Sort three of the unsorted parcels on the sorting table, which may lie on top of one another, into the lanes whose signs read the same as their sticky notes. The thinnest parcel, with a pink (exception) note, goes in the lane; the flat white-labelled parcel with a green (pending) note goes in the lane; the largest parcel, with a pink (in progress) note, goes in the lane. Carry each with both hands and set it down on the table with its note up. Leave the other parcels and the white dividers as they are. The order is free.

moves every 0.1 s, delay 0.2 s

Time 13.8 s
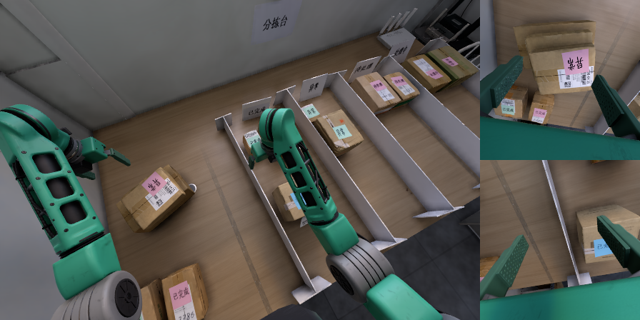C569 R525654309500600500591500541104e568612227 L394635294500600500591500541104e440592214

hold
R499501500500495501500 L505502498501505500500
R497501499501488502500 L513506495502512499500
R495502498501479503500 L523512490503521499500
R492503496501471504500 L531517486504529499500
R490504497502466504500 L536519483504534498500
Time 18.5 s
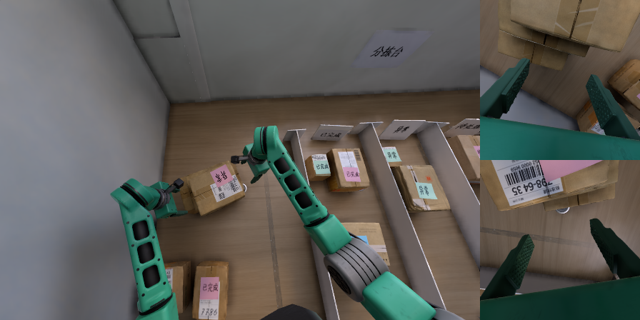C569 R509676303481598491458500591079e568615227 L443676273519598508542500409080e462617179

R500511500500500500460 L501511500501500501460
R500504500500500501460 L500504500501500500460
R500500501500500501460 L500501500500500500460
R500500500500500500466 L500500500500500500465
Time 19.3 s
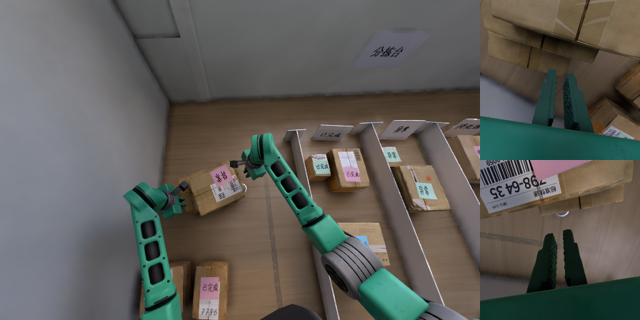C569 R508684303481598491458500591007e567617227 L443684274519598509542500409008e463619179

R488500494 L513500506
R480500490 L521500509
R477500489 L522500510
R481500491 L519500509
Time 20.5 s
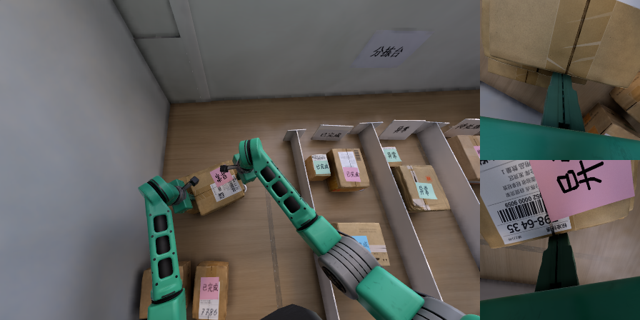C569 R500685299483598492459500591000e565617227 L452684278518598508542500409000e463619181

R495497497 L505497502
R495491497 L505491502
R495483498 L505483502
R495476498 L505477502
R495475498 L505476502
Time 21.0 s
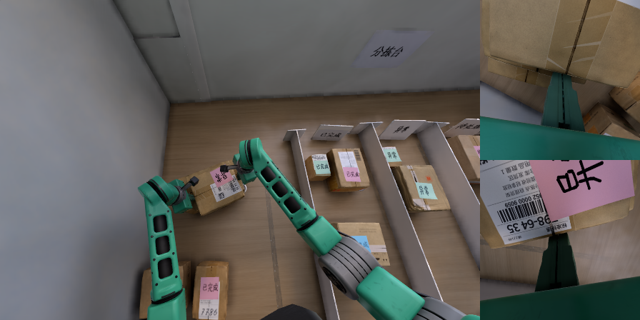C569 R500684299483598492459500591000e565617227 L452684278518598508542500409000e464619181

R495477498 L505477502
R495481498 L505480502
R495485497 L505485502
R495489497 L505489502
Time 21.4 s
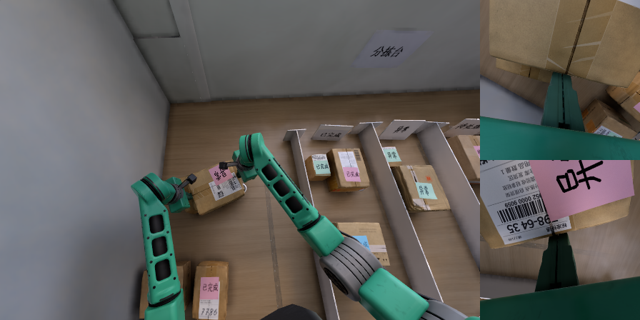C569 R500675299483598492459500591000e565616227 L452675278518598508542500409000e464617181

R495493497
hold
hold
hold
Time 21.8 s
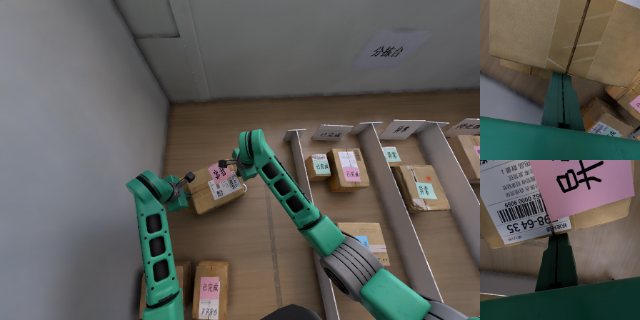C569 R500671299483598492459500591000e565615227 L452671278518598508542500409000e463617181

B500499498
B500497493
B500493484
B501489473
B501484463
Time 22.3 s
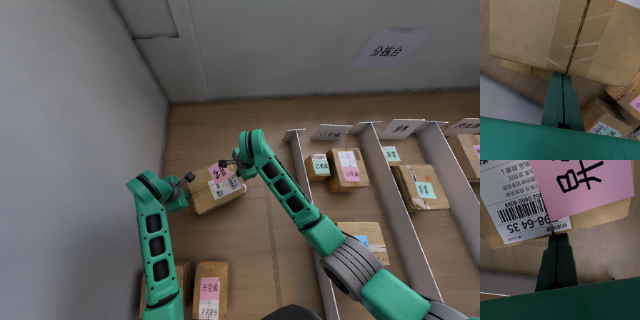C569 R499671299483598492459500591000e565615227 L452671278518598508542500409000e463617181

B501480454
B501477446
B501474438
B501471431
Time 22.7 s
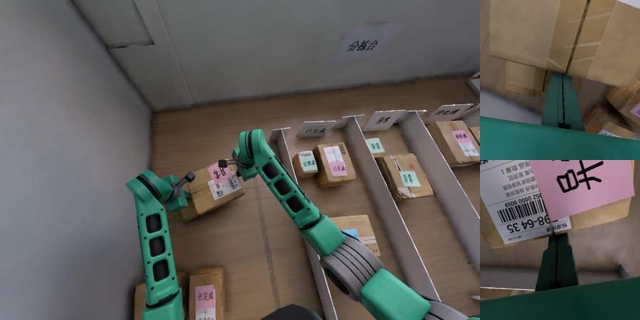C569 R499671299483598492459500591000e565615227 L452671278518598508542500409000e463617181

B501469426
B502467422
B501466419
B501465417
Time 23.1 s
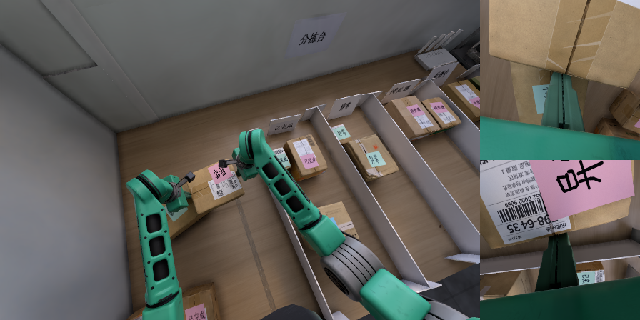C569 R500671299483598492459500591000e565615227 L452671278518598508542500409000e463617181

B501465417
B501465418
B501465419
B501467423
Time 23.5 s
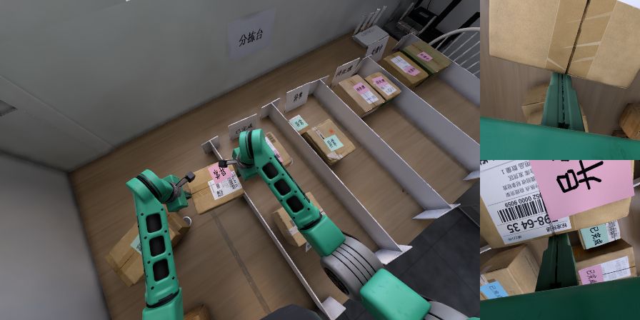C569 R500671299482598492459500591000e565615227 L452671278518598508542500409000e463616181

B501470428
B501472432
B501474439
B501477446
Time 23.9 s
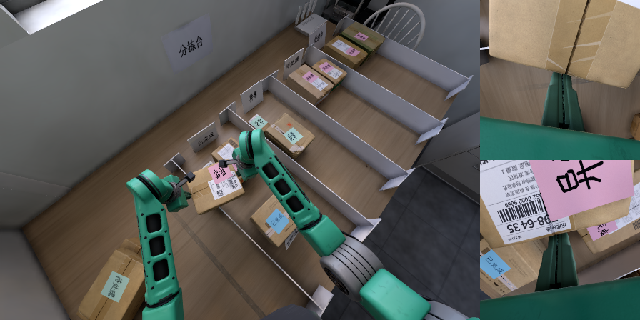C569 R500671299482598492459500591000e565615227 L452671278518598508542500409000e463616181

B501481455
B501485464
B501489474
B501493484
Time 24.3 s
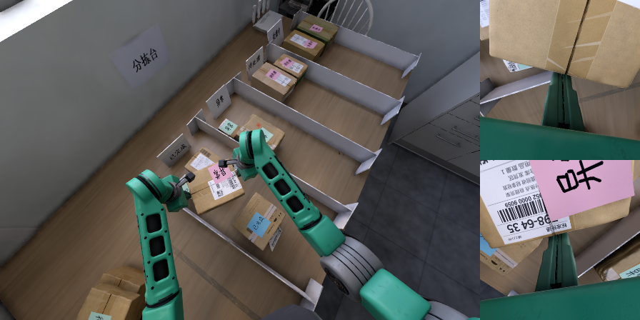C569 R500671299482598492459500591000e565615227 L452671278518598508542500409000e463616181

hold
hold
hold
hold
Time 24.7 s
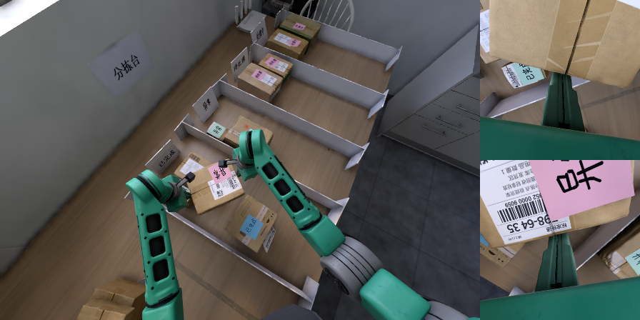C569 R500671299483598492459500591000e565615227 L452671278518598508542500409000e463616181

hold
hold
hold
L506498502
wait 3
